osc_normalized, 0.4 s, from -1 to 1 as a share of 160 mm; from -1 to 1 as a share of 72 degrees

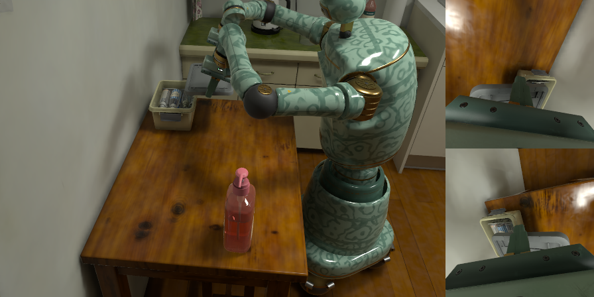R 589 -162 955, 35 -1 -94, -94 0 -35, 0. L 582 87 954, 35 2 -94, 94 3 35, 0. Base. Camera 460 1267 1618, 5 -79 -60, -100 -7 1

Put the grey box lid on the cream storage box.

[0.481, -0.058, -0.148, -0.003, 0.006, 0.002, 1.00, 0.478, -0.054, -0.147, 0.001, 0.004, 0.004, 1.00, 0.000, 0.000, 0.000]
